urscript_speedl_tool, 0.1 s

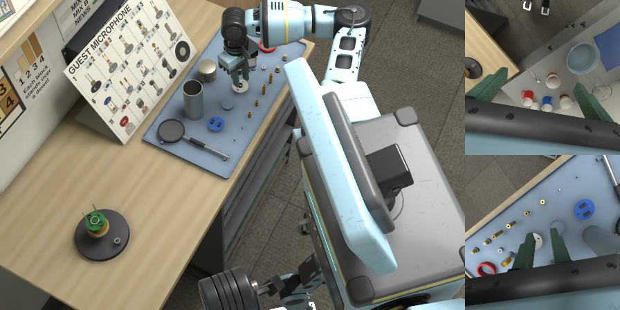R 33 1327 1012, 11 99 -12, -76 0 -65, 26. L -2 1011 222, 0 100 0, 24 0 -97, 110. Base. Camera 1464, 1 87 49, 100 -1 0

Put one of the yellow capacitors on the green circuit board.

speedl(in_tool([-0.025, -0.273, 0.067, 0.02, -0.22, -0.49]), a=5) # right
rq_move(194) # right
speedl(in_tool([0.000, 0.000, 0.000, 0.00, 0.00, 0.00]), a=5) # left
rq_move(0) # left
set_base([0.000, 0.000, 0.00])
